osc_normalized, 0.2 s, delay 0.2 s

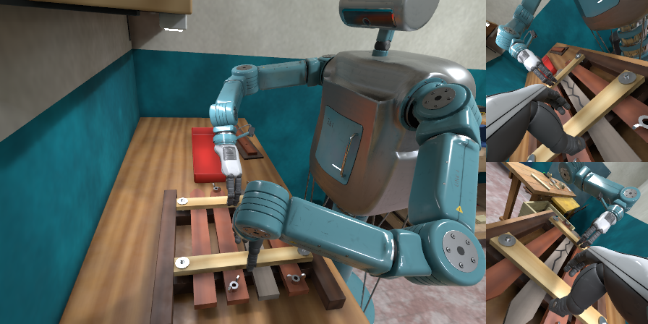R 472 56 86, 0 0 -100, 4 100 0, 59, tips 15 10 124, 21 84 125, 4 84 125. L 480 267 86, 0 0 -100, 4 100 0, 60, tips 16 -9 124, 21 -84 125, 4 -83 125. Base. Camera 614 654 520, -24 -85 -47, -97 23 8

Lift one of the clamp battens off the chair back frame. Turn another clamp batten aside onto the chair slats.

[0.000, -0.001, -0.036, 0.000, 0.000, 0.000, 0.10, 0.001, 0.015, 0.000, 0.000, -0.024, 0.000, 0.000, -0.024, 0.000, 0.001, 0.000, -0.038, 0.000, 0.000, 0.000, 0.11, -0.006, -0.015, 0.000, 0.000, 0.025, 0.000, 0.000, 0.024, 0.000, 0.000, 0.000, 0.000]
